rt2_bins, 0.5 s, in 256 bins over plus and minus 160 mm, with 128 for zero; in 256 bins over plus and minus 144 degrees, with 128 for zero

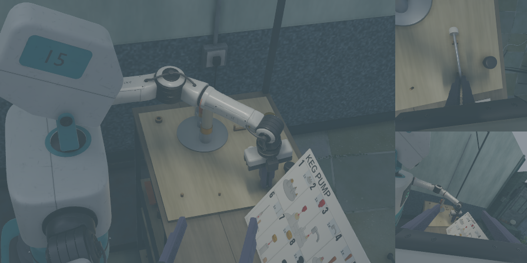R 318 -332 1323, 48 86 -13, 85 -43 31, 128. L 629 95 884, 13 9 -99, 99 1 13, 7. Base. Camera 72 -948 2212, 21 68 -70, 97 -25 6

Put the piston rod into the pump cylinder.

0 128 128 128 128 128 128 0 119 142 186 121 125 131 255 128 128 128
